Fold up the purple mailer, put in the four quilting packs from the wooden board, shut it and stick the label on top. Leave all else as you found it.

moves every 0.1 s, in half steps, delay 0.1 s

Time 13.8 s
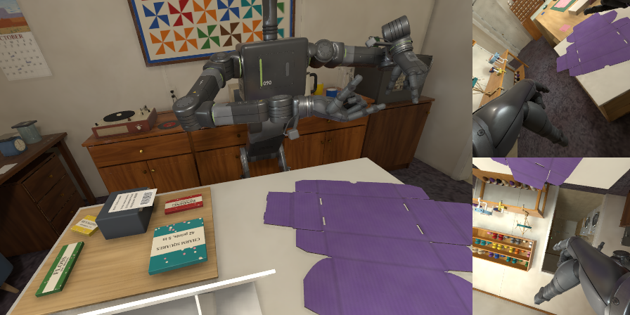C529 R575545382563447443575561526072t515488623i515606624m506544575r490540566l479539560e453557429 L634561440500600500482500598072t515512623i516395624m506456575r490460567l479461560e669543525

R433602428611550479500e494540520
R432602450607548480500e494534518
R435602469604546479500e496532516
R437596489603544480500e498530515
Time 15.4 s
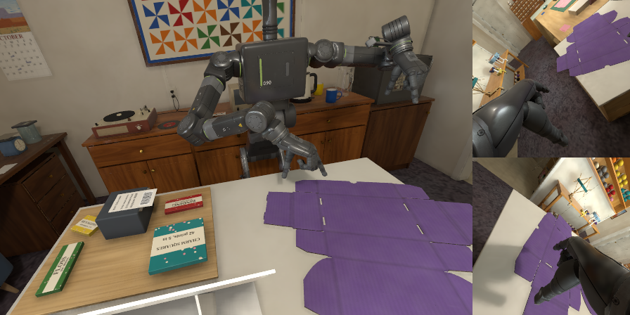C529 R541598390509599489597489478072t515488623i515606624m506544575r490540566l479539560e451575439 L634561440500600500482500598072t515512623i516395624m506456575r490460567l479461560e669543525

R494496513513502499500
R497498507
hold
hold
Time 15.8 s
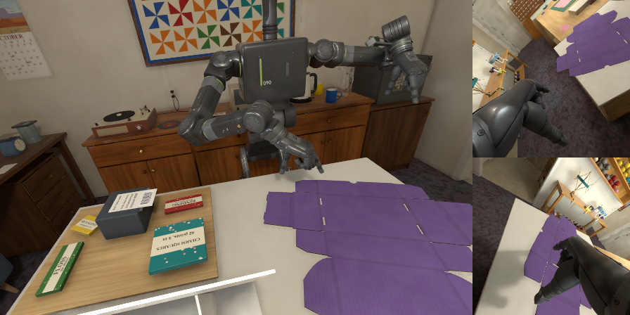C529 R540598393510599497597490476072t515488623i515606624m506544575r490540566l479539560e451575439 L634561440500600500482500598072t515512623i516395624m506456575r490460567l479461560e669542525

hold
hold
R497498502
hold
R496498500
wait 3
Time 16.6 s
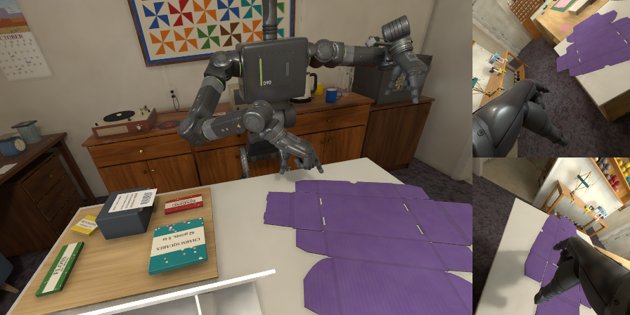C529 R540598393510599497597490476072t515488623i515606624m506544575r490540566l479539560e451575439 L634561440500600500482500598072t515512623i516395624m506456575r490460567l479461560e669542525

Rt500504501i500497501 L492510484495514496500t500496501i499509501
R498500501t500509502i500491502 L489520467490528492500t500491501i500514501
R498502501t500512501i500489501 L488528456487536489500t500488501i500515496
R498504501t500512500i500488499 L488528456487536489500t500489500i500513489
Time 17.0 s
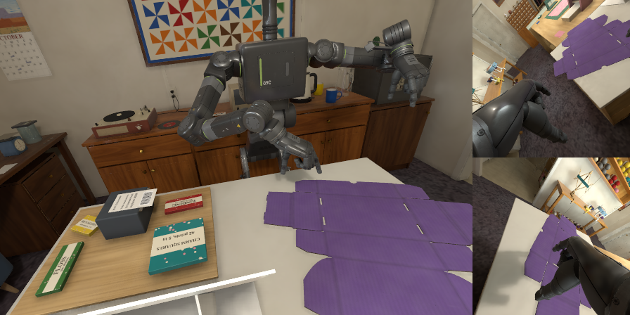C529 R540598393510599497597490476058t515497625i515596626m506544575r490540566l479539560e451575440 L632564434504600495498505600055t515503624i515410624m506456575r490460567l479461560e668547523

Rt500510495i500489492 L489528458485536490500t500489494i501512483
R497502502t500510489i500488485 L489528458485536490500t500488487i500504492
R497502502t501511484i501490485 L489526458487536489500t500489484i500503494
Rt500505491i500497493 L489526458487536489500t500492495i500504497m500500499r500499499l500500499
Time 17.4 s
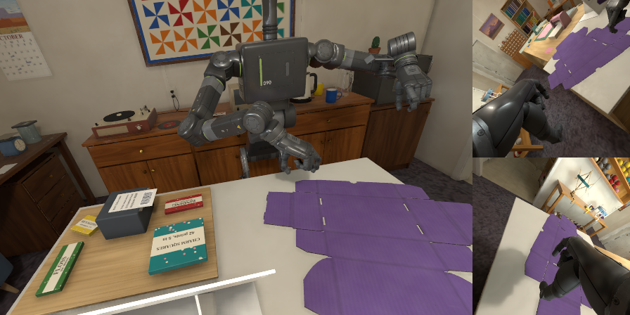C529 R540599393510599497597490476034t516512614i516579611m506544575r490540566l479539560e450576440 L631570425508598484524514596033t516487612i516421610m506456575r490460567l479461560e667553521

R497502499t500504493i500499497 L489526458485536490500t500492503i502511495m500500497r500499498l500500498
R497502499t499504498i500497499m500500499r500500499l500500499 L489528458485538490500t500500498i500499500m499500500r501500500l500501500
R498502501502500499500t500501498i500499499r499500500 L489528458487538489500t500501494m500500501l500500501
R498502501t500503500i500497499r500500499 L490528457487536489500i499495501r500500501
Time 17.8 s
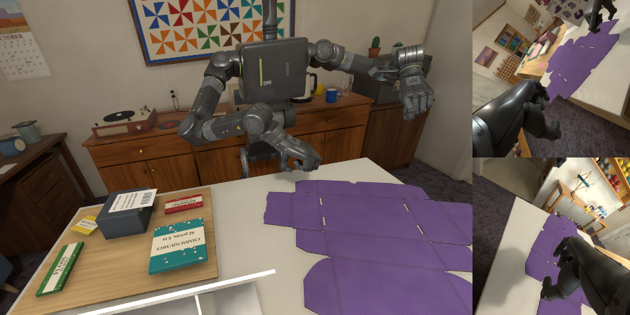C529 R540600393510599498597490477028t516517608i516577608m507544574r490540565l478539559e450576440 L629576416509596473549520585028t516483609i516424608m506456574r490460566l478461560e664559517

Rt500499499i500501499r500500501l501500500 L490528457485536490500
R498502501 L489528458485536490500
L490526460487536489500
R498502501 L491526459487536489500
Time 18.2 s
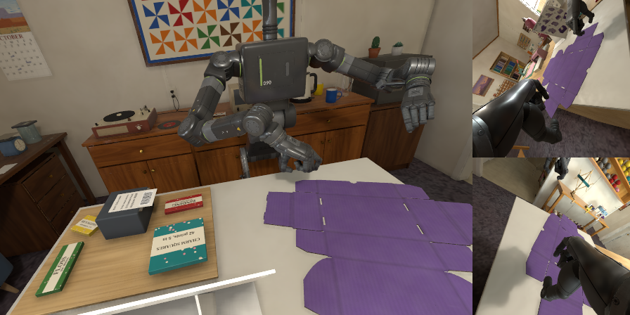C529 R540600393510599498597490476030t516516607i516578607m507544574r490540566l479539559e451576440 L627582407507592462570523568029t516484607i516422607m506456574r490460566l478461560e661565511

L491528459487536489500
R497502502 L491528459487536489500
R497502502499500498500 L491528459487536489500
R497502502 L491526459485536490500
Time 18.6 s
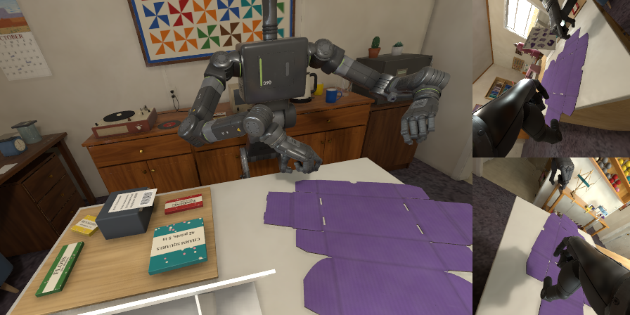C529 R540601393510599498597489476030t516516607i516578607m507544574r490540566l479539559e450577441 L626588397502588452586523546029t516484607i516422607m506456574r490460566l478461560e657570502

R498500501 L490526460485536490500
R498502501 L491526459486536488500
L491528459486536488500
R497502502 L491528459487536489500
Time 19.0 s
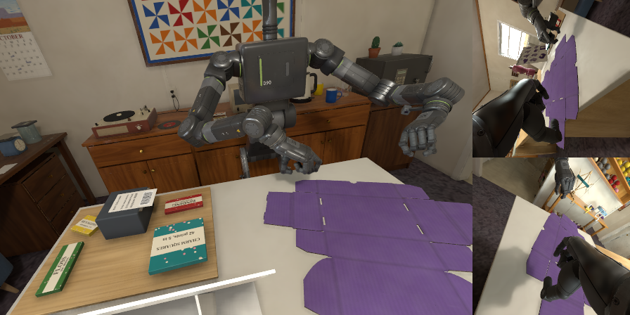C529 R540602393511599498597489476030t516516607i516578607m507544574r490540566l479539559e450577441 L624594388495583444596520520029t516484607i516422607m506456574r490460566l478461560e651574492

L493528457487536489500
R497502502 L492528456487536489500
R499502503 L492528456487536489500
R499506503 L492526460487534489500
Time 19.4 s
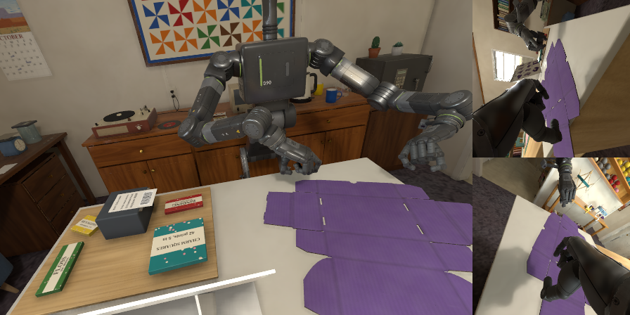C529 R540602393511599498597489476030t516516607i516578607m507544574r490540566l479539559e450577441 L622600380486579440599515497029t516484607i516422607m506456574r490460566l478461560e645573482

R501518502 L493532476490522492500
R501534502 L493540492
R502544503 L497546502
R502542503 L498542504
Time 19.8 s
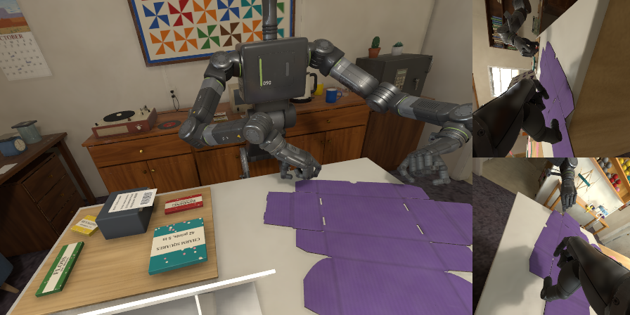C529 R540607393511599498597489476030t516516607i516578607m507544574r490540566l479539559e451579442 L621607375481576438598511483029t516484607i516422607m506456574r490460566l478461560e639571473

R501528502 L498526504
L497510502
hold
R498498501
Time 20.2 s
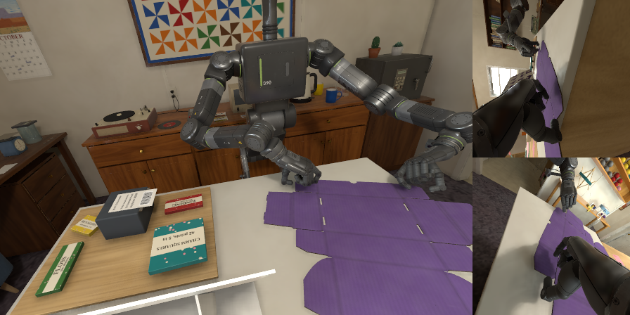C529 R540612393511599498597489476030t516516607i516578607m507544574r490540566l479539559e451581444 L621612376481576438598510484029t516484607i516422607m506456574r490460566l478461560e637573473

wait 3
L499494503
L498494504
R499496503
hold
hold
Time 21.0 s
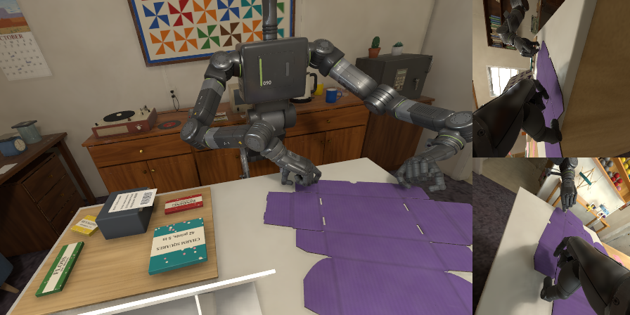C529 R541612393511599498597489476030t516516607i516578607m507544574r490540566l479539559e451581444 L621612376482576438598510484029t516484607i516422607m506456574r490460566l478461560e638573473

hold
R499500503 L498500501
R499504503 L495502503
R502508503 L494506506
R502508503 L495508508
R500508504 L497508507
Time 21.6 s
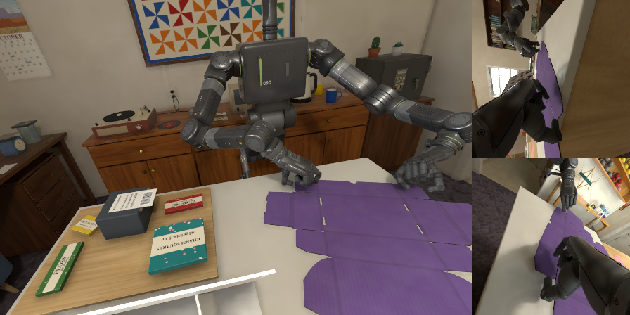C529 R541613393511599498597489476030t516516607i516578607m507544574r490540566l479539559e451581444 L620613376481576438598510484029t516484607i516422607m506456574r490460566l478461560e638574474

R500506504 L498506504
R499506503 L498504501
R498506501 L498504501
R498506501 L498504501
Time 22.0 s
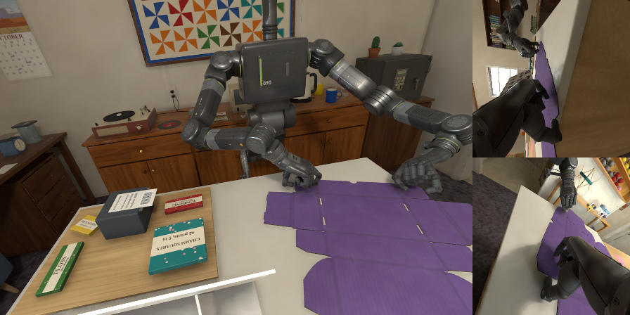C529 R541615393511599498597489476030t516516607i516578607m507544574r490540566l479539559e452582444 L620615377481576438598511484029t516484607i516422607m506456574r490460566l478461560e637575474

R498498501 L498496501
hold
hold
hold
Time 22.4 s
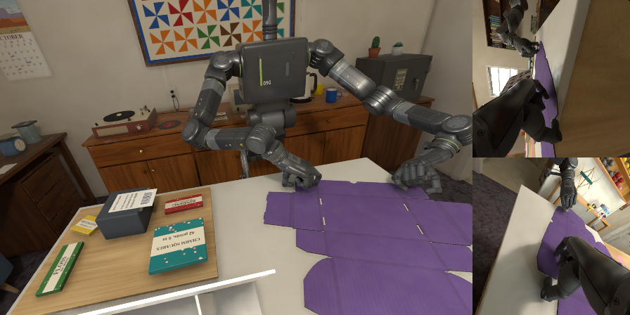C529 R541615393510599498597489476030t516516607i516578607m507544574r490540566l479539559e452582444 L620615377481576438598511484029t516484607i516422607m506456574r490460566l478461560e637575474

hold
hold
R504498502 L493494504500502500500
R507498500 L489492504
R507498500t501500500 L489492504
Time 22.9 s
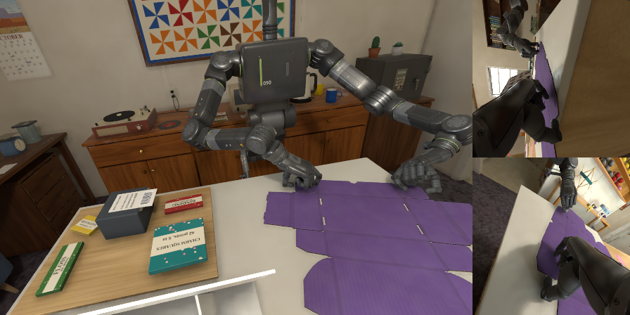C529 R542615393511599498597489476030t516516607i516578607m507544574r490540566l479539559e452582444 L619614377481576438598511483029t516484607i516422607m506456574r490460566l478461560e637575474

R505498501
R504498502 L495498503
R502498503500498500500 L493498504502500499500
R494498506500496500500 L487498513506498499500
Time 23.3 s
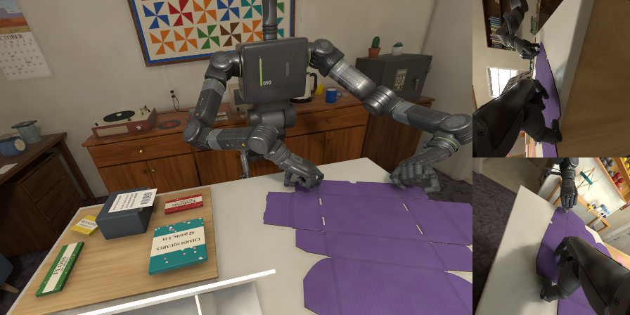C529 R543615393510599498597489477030t516515607i516578607m507544574r490540566l479539559e453582444 L618614377481576438598510483030t516485607i516422607m506456574r490460566l478461560e637575475

R486498511500494500500t500501499 L479498524511496498500
R476498514500494500500 L474498534513494499500
R474498518500492500500 L471498541515494498500t501498499
R469498519500490500500t499502499 L467498546518492499500
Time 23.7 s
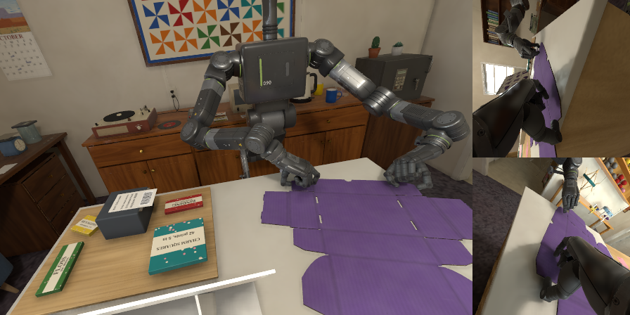C529 R539615395510600498598490481030t516516607i516578607m507544574r490540566l479539559e449582445 L615614383485582444599510488031t516485608i516422607m506456574r490460566l478461560e640577480

R469498521500488500500 L466498548521492499500t501498498
R466498521499488498500 L464500552523490500500
R464498522499486498500 L461500556523490500500t500498498
R462498523500486500500 L456498559525490499500
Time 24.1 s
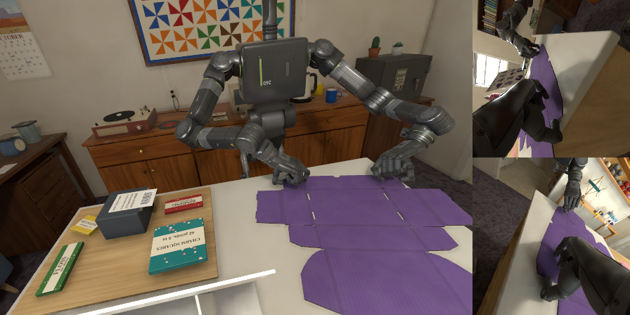C529 R532615399510599498599490489030t516516607i516578607m507544574r490540566l479539559e443581448 L609614393489589456599510496030t517484607i516422607m506456574r490460566l478461560e643579486

R463498524500486500500 L456498559526490501500
R463498524502486499500 L455498557526490501500
R465498523502486499500 L454500558525490503500t499498499
R465498523500486500500 L455498557525490503500
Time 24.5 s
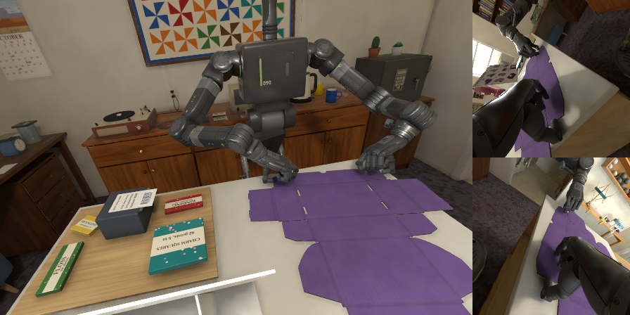C529 R525615403510599500599490498030t516516607i516578607m507544574r490540566l479539559e438580450 L602614404492595469599510504029t516484607i516422607m506456574r490460566l478461560e645580490

R467498522500486500500 L457500556525488503500
R469498521500488500500 L459500553523490503500
R472498519502488499500 L460500550523490503500
R475498517502488499500 L463500543521492504500
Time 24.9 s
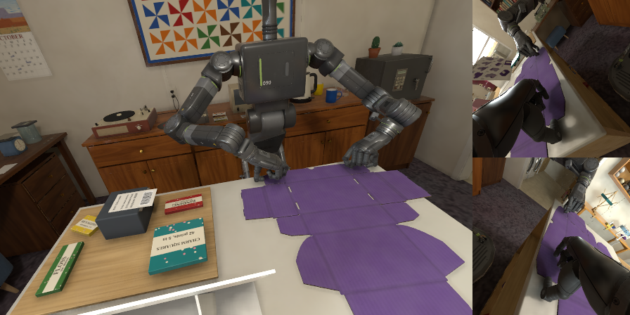C529 R517615407510600501599490507030t516516607i516578607m507544574r490540566l479539559e432578454 L594615416492599486599510514029t515484607i516422607m506456574r490460566l478461560e646581494

R477498516500490500500 L465500540519494505500e504500507
R482498516500492500500t501502499 L470500535516494504500t501499499
R485498514500492500500 L474498530514494503500
L482500520
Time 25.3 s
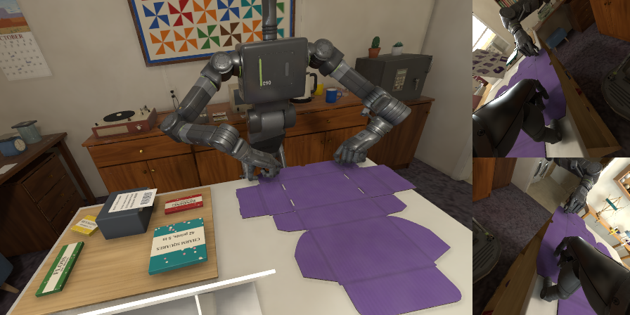C529 R512615410510600501599490513030t517516607i516578607m507544574r490540566l479539559e429576455 L589615423491600497598510520029t516484607i516422607m506456574r490460566l478461560e647581496

R498498504 L492500510
R494496501t499502499 L503498505
R488492500 L512494504
R482482497 L518484506
